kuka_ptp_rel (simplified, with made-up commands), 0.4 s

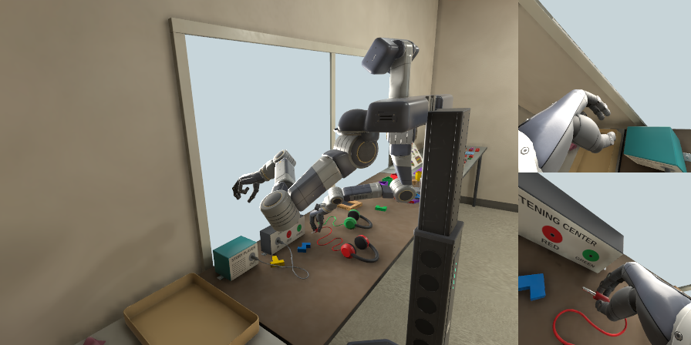R joints 73 18 -109 88 -12 -59 56, 448 -139 810, -1 1 -100, 98 -19 -1, 10, tips 15 33 124, 24 57 126, 6 58 125, -10 40 58, -21 40 52. L joints 61 61 -88 116 9 -90 74, 522 288 1102, 30 17 -94, -82 -47 -34, 31, tips 15 -24 124, 24 -70 125, 6 -70 125, -10 -40 66, -21 -39 59. Torso joints 702. Base. Camera -293 1020 1489, 68 -69 -25, -72 -69 -7

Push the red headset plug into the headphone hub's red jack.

R: PTP_REL {A1 -20.08, A2 -8.01, A3 21.88, A4 6.49, A5 -5.60, A6 -19.32, A7 4.75}
R: GRIP(0.0)
R: SET_ring({ring_x 0.5, ring_y 1.0, ring_z -0.6})
L: PTP_REL {A1 -0.20, A2 0.00, A3 0.00, A4 -0.13, A5 -0.05, A6 -0.06, A7 0.06}
L: GRIP(30.7)
